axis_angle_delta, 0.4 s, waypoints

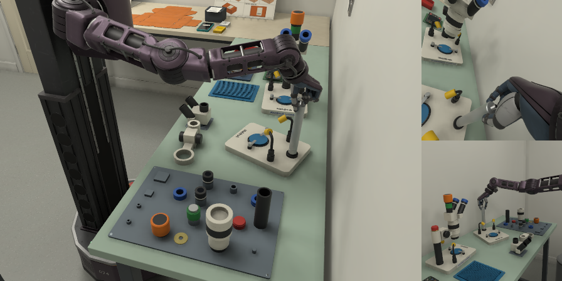R 684 -76 188, 0 0 -100, 70 71 0, 10, tips 9 22 105, 16 52 106, 5 37 59, -8 34 53, -18 34 48. Base. Camera 672 -918 651, -23 78 -59, 96 28 0

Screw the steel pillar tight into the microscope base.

position: 0.0 0.0 0.0; rotation: -0.58 0.24 -0.78 0.1; gripper: 1.5; thumb: 0.5 -0.3 -0.1; index: -0.4 0.6 0.0; middle: 0.0 0.0 0.0; ring: 0.0 0.0 -0.1; little: 0.0 0.0 0.0
base: 0.0 0.0 0.0
